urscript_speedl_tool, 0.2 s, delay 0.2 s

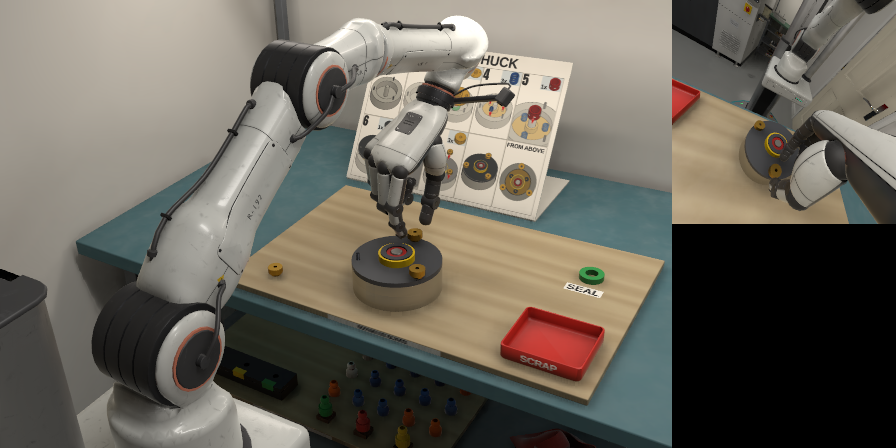R 90 672 1203, 1 100 -2, -75 0 -67, 19, tips 22 38 176, 22 96 178, 9 61 105, -14 57 94, -30 56 84. Base. Camera 776, -3 49 87, 100 6 0

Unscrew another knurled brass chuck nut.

speedl(in_tool([-0.003, 0.000, 0.041, -0.01, 0.00, 0.43]), a=5)
rq_move(234)
set_thumb([0.001, 0.008, -0.002])
set_index([0.000, -0.011, -0.002])
set_middle([0.001, 0.002, 0.001])
set_ring([-0.005, 0.000, 0.003])
set_little([-0.001, -0.005, 0.002])
set_base([0.000, 0.000, 0.00])
